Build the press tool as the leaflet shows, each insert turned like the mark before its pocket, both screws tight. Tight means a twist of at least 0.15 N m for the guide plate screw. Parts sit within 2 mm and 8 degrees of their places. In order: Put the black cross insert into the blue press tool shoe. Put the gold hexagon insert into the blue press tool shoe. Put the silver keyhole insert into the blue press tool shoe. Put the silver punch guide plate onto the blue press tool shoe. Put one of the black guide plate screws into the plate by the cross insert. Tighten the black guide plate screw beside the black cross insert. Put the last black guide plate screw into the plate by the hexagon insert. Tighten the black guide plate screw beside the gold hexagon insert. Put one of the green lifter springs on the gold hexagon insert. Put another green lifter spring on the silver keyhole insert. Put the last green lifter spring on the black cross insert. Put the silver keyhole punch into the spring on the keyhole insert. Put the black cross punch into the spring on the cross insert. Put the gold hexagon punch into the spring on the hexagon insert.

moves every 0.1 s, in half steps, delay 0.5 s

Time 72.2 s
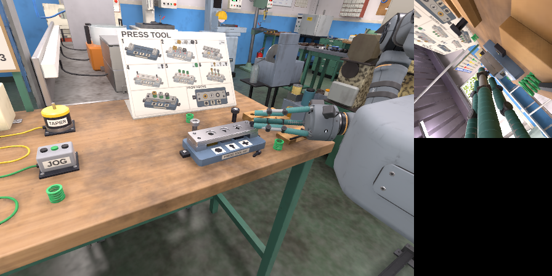C531 R544566391402512517512599498026e628501400

R482494498507458445500
R482498498511458443495
R486504501515462440500
R488506503521466440500
R488510503525472440500
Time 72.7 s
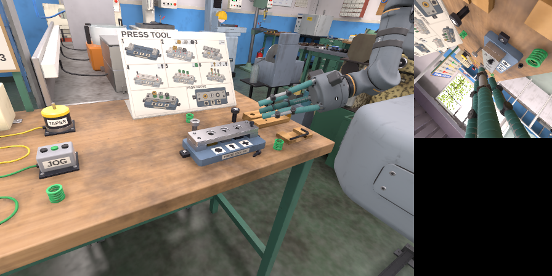C531 R545558390409541497541591502026e616469401

R490512503527476441500
R492512505528480447500
R493510507526484456500
R494512505523486464500
R494514505518490472500
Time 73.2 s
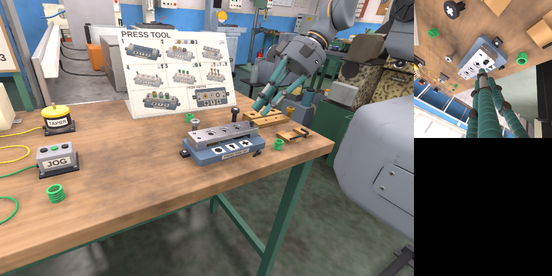C531 R541558390454586479579550536021e575437383

R496510502511494483500
hold
hold
hold
hold
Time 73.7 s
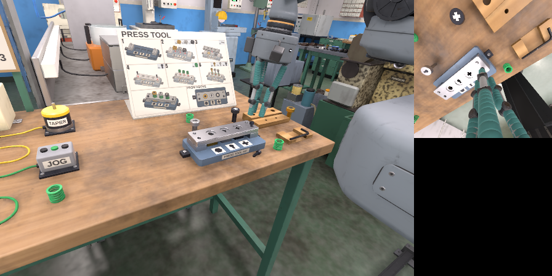C531 R540560391493600496584509554021e556433372

hold
R500516500500498500500
R500530498500496500500
R500532500500496500500
R498524500500496500500
